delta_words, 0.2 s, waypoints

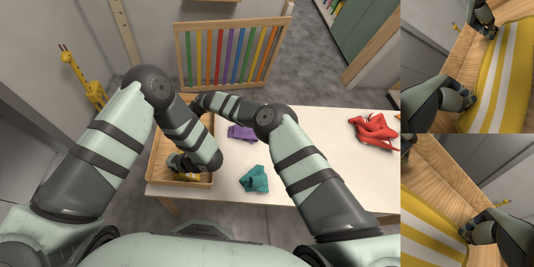R -73 659 428, 6 100 -2, -97 6 24, 0, tips 11 41 102, 18 38 104, 3 40 105, -11 38 102. L -79 660 257, 5 100 -3, 86 -6 -50, 0, tips 11 -40 102, 18 -37 104, 7 -42 106, -10 -38 102. Base. Head 5 58. Camera 685, 0 85 53, 100 0 0

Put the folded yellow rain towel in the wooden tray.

R down 2 tipaway 0t505523487i497485492m501491495 L down 2 open 1t504478487i497514491m497510494r500500500 B500500500
